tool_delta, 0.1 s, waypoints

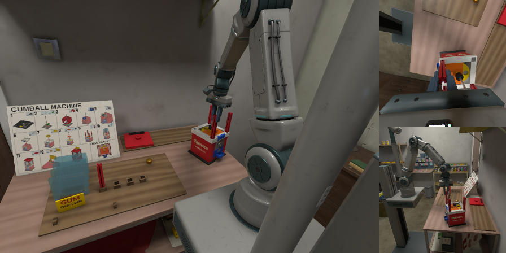R 157 351 803, 0 100 0, -70 0 72, 16. Base. Camera 615, 4 45 89, 100 -9 0

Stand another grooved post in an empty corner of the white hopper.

R500500506500500501484 B500500500
